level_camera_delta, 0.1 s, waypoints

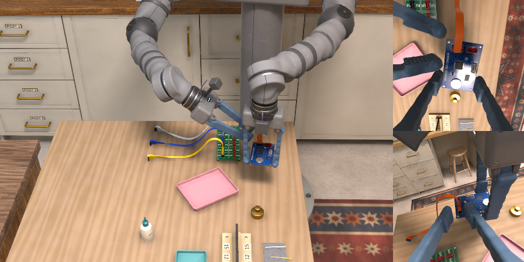R 110 954 1177, 83 53 -18, -22 0 -98, 22. L 141 986 1106, 0 100 0, 98 0 -21, 59. Camera 1091, -2 63 78, 100 3 0

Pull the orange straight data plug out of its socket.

R514510495500502500500 L500501500500498500491
